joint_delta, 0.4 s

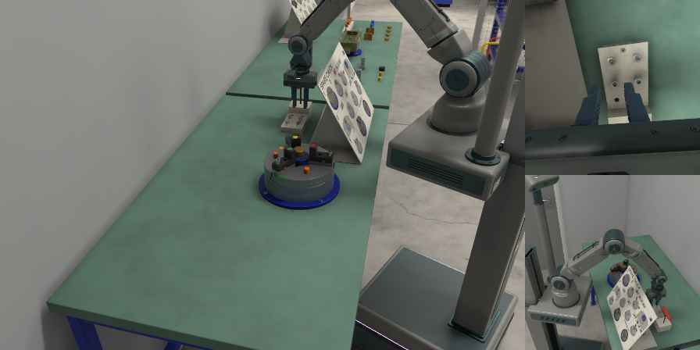R joints 0 42 12 99 -12 41 -93, 585 86 940, 0 1 -100, 93 37 0, 29. Torso joints 595. Base. Camera -357 1366 1679, 56 -62 -55, -76 -65 -4

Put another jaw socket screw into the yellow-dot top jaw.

R510533493494490471492500 B500500500
